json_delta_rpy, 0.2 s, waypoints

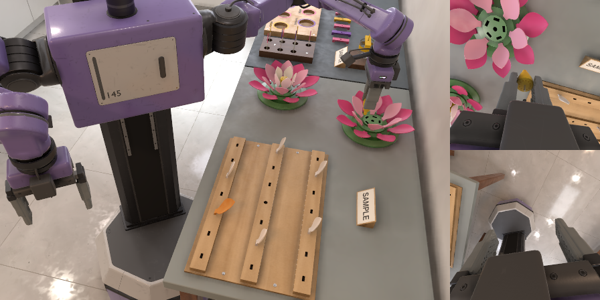R 421 -212 234, 0 0 -100, 0 -100 0, 94. L 274 577 163, 1 1 -100, 89 -46 0, 26. Base. Camera 958 -93 840, -66 25 -70, 35 94 1

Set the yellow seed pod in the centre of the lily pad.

{"right": {"position": {"x": 0.0, "y": -0.1, "z": -0.3}}, "left": {"position": {"x": -18.7, "y": 33.7, "z": -1.2}, "rotation": {"roll": 0.0, "pitch": 0.0, "yaw": 30.0}, "grip": 0.22}}
